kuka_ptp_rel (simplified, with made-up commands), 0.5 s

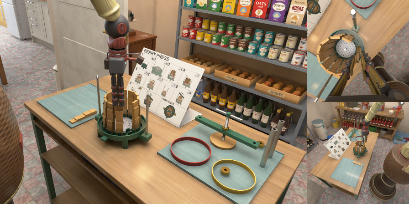R joints -6 22 31 98 -1 29 -147, 555 52 213, 0 -1 -100, -43 -90 1, 19. Torso joints 396. Base. Camera 314 -773 678, 37 79 -48, 91 -40 4

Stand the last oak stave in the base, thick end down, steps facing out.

PTP_REL {A1 -0.05, A2 -2.39, A3 -1.23, A4 0.76, A5 0.12, A6 2.93, A7 -0.09}
